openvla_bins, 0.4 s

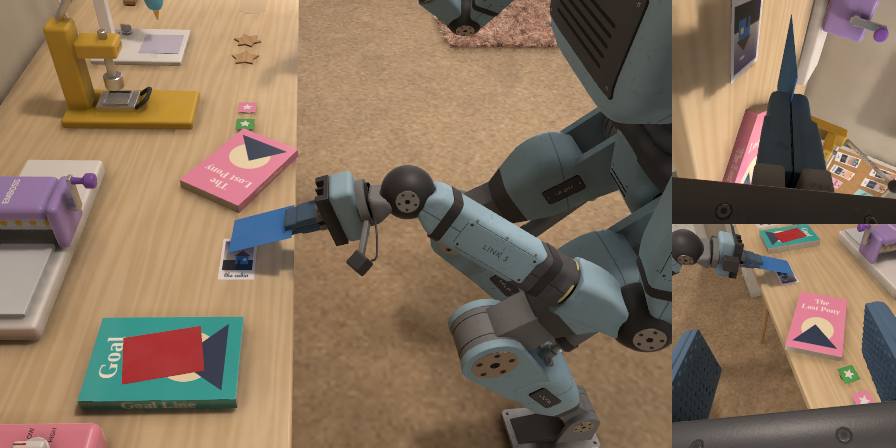R 2 -471 1035, -28 79 -55, -94 -33 1, 94. L -62 -5 871, -95 23 22, -32 -68 -66, 0. Camera 1434, 4 -72 -69

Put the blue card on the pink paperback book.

128 128 128 128 128 128 255 106 80 163 122 163 136 0
